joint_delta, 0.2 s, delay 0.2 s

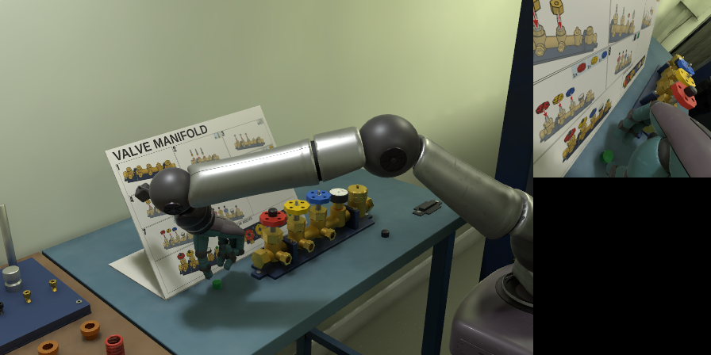R joints -50 57 -8 45 -23 99 125, 534 353 46, 0 0 -100, 17 -99 0, 30, tips 15 24 124, 24 69 125, 6 69 125, -10 40 66, -22 39 60. Torso joints 604. Base. Camera -217 966 632, 65 -65 -38, -71 -70 -1

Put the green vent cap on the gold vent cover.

R500507501514503480509500t500500500i500499500m500500500r500500500l500500500 B500500500
